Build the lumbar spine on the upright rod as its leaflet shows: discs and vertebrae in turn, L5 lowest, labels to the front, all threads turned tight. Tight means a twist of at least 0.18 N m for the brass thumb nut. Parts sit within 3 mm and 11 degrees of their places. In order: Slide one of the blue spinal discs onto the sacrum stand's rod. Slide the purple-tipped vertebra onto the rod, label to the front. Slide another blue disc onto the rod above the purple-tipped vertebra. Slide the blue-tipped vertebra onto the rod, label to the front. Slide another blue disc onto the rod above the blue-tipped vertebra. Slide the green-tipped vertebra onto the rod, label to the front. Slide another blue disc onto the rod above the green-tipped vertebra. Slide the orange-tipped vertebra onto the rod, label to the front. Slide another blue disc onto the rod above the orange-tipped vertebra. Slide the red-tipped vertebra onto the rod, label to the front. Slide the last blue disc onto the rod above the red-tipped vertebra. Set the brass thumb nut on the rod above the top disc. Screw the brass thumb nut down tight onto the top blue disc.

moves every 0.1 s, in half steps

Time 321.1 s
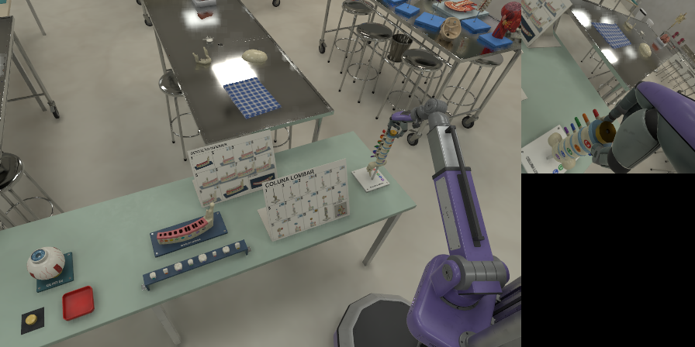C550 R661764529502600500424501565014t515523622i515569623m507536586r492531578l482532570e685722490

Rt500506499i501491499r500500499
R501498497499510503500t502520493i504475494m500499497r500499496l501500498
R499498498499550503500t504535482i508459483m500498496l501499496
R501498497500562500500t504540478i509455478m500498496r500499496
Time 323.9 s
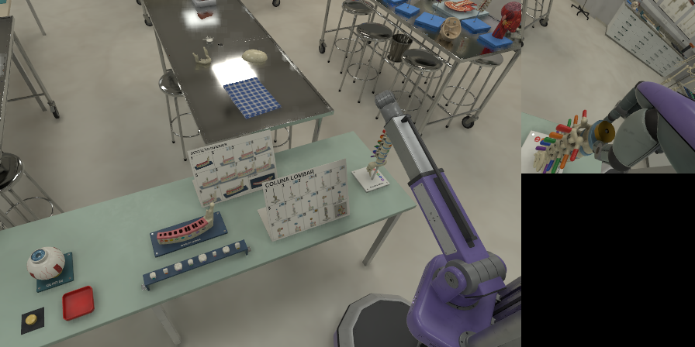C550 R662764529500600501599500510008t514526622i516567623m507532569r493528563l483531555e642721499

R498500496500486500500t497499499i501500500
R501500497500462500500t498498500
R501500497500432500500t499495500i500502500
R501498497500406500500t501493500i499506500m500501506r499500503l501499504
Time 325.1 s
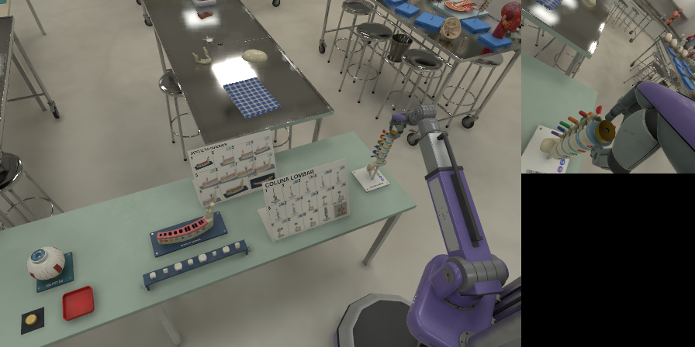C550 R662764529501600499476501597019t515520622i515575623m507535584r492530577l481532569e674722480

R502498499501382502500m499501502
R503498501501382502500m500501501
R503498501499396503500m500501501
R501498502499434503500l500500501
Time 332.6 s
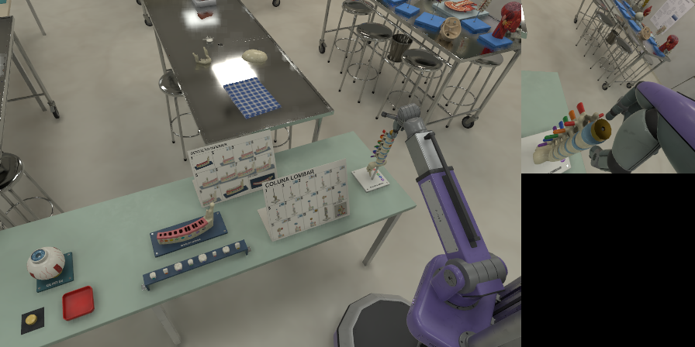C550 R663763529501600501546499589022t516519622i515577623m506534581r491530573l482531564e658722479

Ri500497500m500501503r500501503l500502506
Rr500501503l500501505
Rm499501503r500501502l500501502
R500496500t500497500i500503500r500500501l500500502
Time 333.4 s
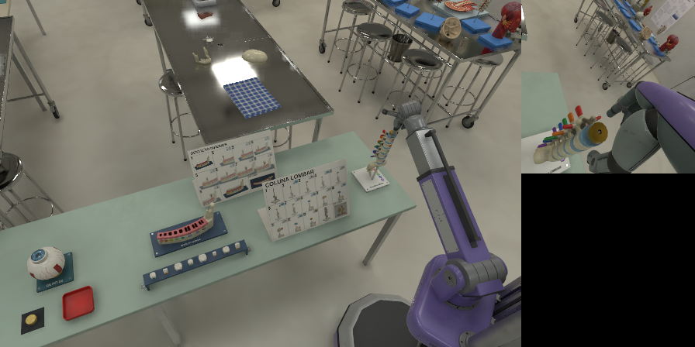C550 R663760529500600500546500589032t515512622i515584623m506536586r491531578l482532570e658719479

R503434485502500504500
R509430466504500507500
R515442438507500514500
R520456417509500518500
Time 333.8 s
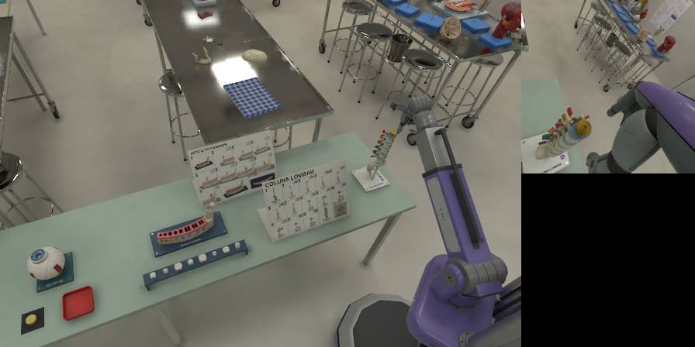C550 R664747521494600504546500589035t515510622i515585623m506536587r491531578l482532570e661709473

R522472408510500520500
R521478410510500520500
R517486428507500517500
R511490452504500512500
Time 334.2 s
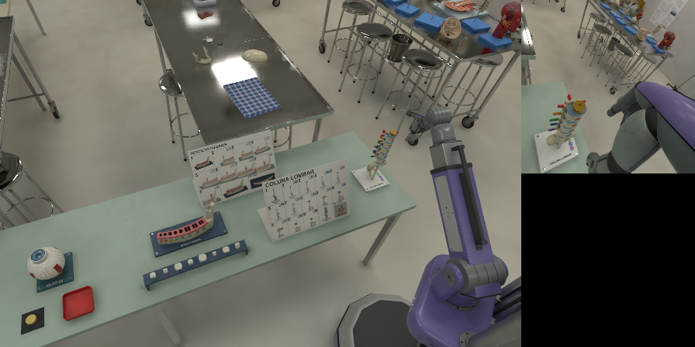C550 R667743506483598510546499589035t515510622i515585623m506536587r491531578l482532570e669708455

R506496477
R503498492
hold
hold
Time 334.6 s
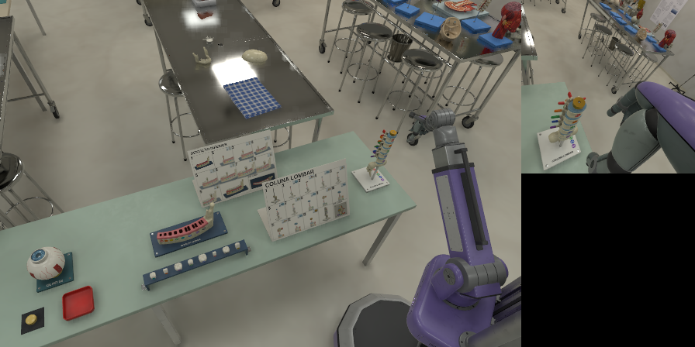C550 R667743504481598510546500589035t515510622i515585623m506536587r491531578l482532570e671708452

hold
hold
hold
hold
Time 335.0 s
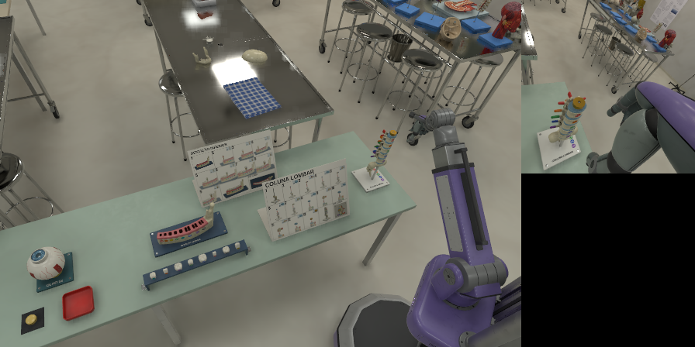C550 R667743504481598510546500589035t515510622i515585623m506536587r491531578l482532570e671708452

hold
hold
hold
hold
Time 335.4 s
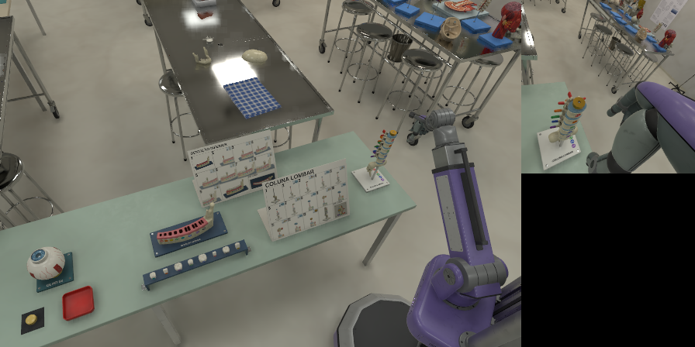C550 R667743504481598510546500589035t515510622i515585623m506536587r491531578l482532570e671708452

done
